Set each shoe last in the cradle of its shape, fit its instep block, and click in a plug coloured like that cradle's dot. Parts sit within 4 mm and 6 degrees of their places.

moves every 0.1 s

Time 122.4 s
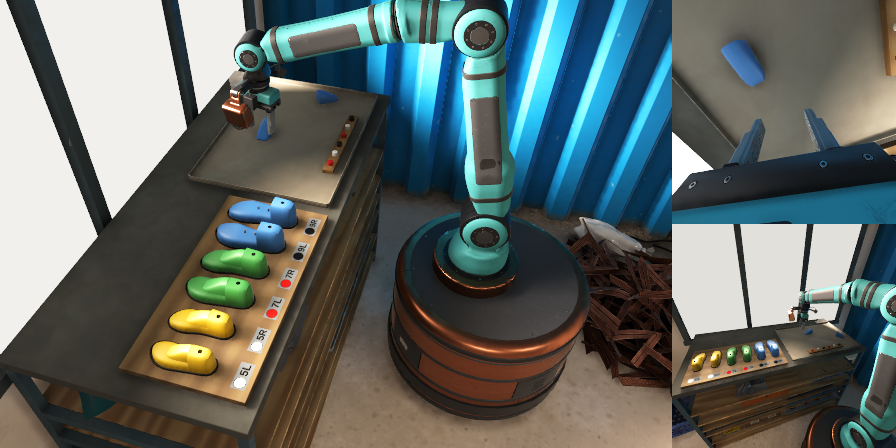C544 R443737584500600499588500452056

R503512574501481500500
R503515558500487500500
R502517540500491500500
R501513521
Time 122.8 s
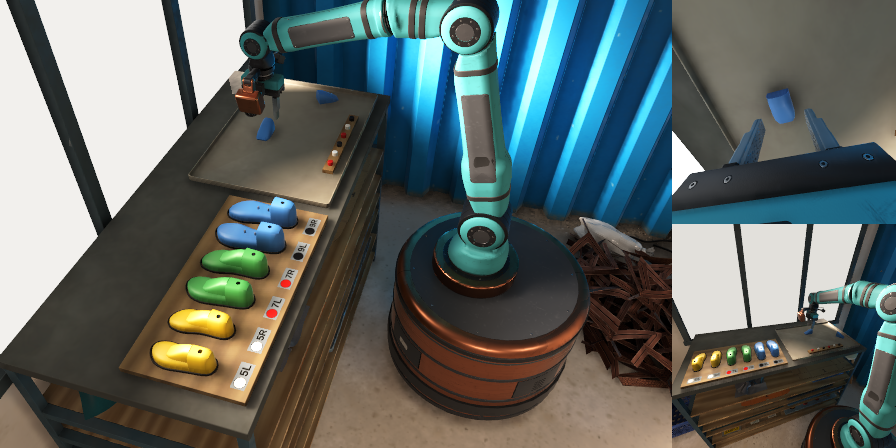C544 R444742608500600499596499473056

hold
hold
R500499500501500500500
hold
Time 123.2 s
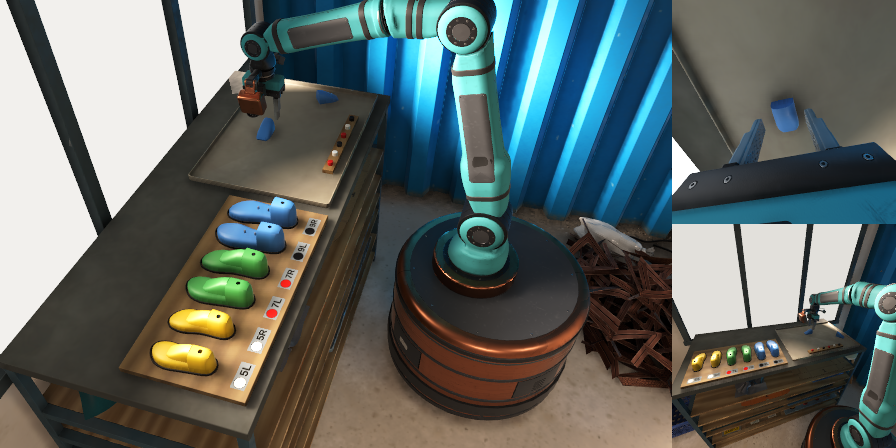C544 R444744611500600499597500474056

hold
R501506500
R501514500
R501523500
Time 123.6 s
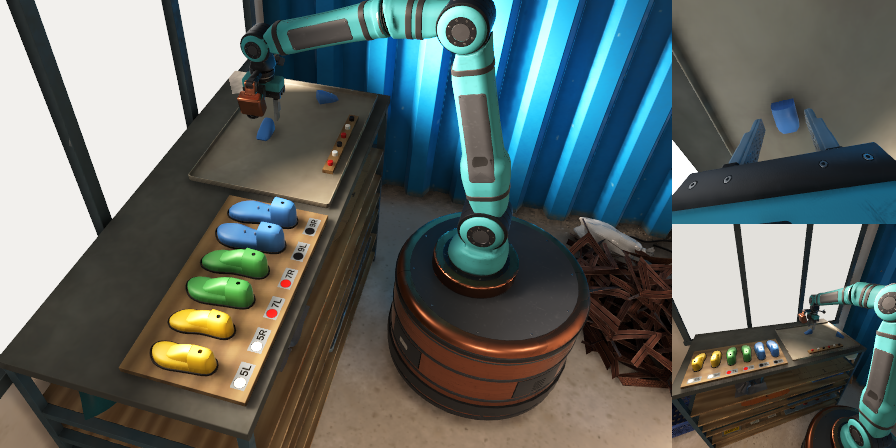C544 R444746611500600500597500474056

R501527500
R501523499
R501517499
hold
